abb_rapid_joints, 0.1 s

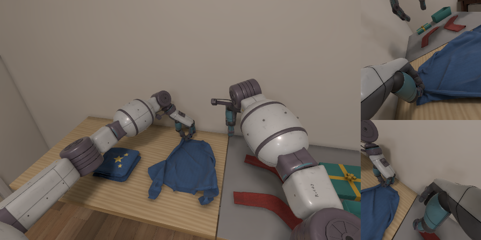R joints 133 36 -81 73 -103 70 -156, 971 -175 214, 0 1 -100, 97 26 0, 56, tips 21 20 153, 30 96 155, 5 96 155. L joints 120 12 -64 31 95 -74 -57, 1028 68 43, 0 -1 -100, -35 94 -1, 0, tips 17 -56 149, 28 -67 154, 5 -68 154. Torso joints 269. Camera 226 -302 752, 75 37 -56, 42 -91 -4
T_ROB_R: MoveAbsJ [133.3,35.8,-80.9,73.3,-102.6,69.7,-156.0], vmax, fine, tool0;
T_ROB_R: g_MoveTo 55.9;
T_ROB_R: Set_thumb [21.2,19.8,153.2];
T_ROB_R: Set_index [30.0,95.9,154.5];
T_ROB_R: Set_middle [5.4,96.3,154.5];
T_ROB_L: MoveAbsJ [119.5,11.5,-63.6,30.5,95.5,-74.2,-56.5], vmax, fine, tool0;
T_ROB_L: g_MoveTo 0.0;
T_ROB_L: Set_thumb [17.1,-56.3,149.5];
T_ROB_L: Set_index [28.2,-66.7,153.8];
T_ROB_L: Set_middle [5.0,-68.5,153.9];
Set_torso [268.7];

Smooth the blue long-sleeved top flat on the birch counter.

T_ROB_R: Set_thumb [21.4,19.8,153.2];
T_ROB_R: Set_index [30.0,95.2,154.5];
T_ROB_R: Set_middle [5.5,95.5,154.5];
T_ROB_L: MoveAbsJ [119.3,10.6,-63.6,29.6,95.2,-73.7,-56.8], vmax, fine, tool0;
T_ROB_L: Set_thumb [25.8,-83.2,136.4];
T_ROB_L: Set_index [29.0,-44.4,142.9];
T_ROB_L: Set_middle [6.4,-56.5,148.4];
